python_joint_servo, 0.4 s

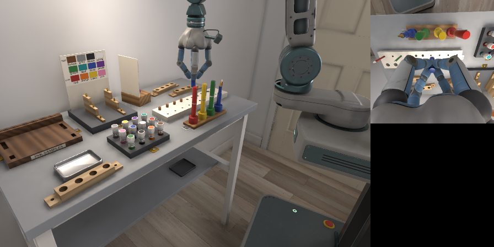R joints -10 -3 4 108 1 68 -17, 547 102 152, -1 -1 -100, 87 49 -1, 9, tips 0 -14 156, 13 0 157, 0 15 157, -15 0 157. Torso joints 499. Base. Camera 173 850 408, 41 -77 -48, -87 -49 4
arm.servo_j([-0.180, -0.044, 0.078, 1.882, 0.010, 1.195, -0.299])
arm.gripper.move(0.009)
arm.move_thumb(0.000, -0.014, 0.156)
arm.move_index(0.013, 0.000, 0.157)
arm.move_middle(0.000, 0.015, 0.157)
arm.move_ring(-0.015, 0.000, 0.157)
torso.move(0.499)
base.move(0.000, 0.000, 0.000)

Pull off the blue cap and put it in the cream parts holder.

arm.servo_j([-0.181, -0.053, 0.216, 1.946, -0.004, 0.982, -0.311])
arm.gripper.move(0.000)
arm.move_thumb(0.000, 0.009, 0.141)
arm.move_index(-0.021, 0.000, 0.131)
arm.move_middle(-0.001, -0.021, 0.130)
arm.move_ring(0.021, 0.000, 0.130)
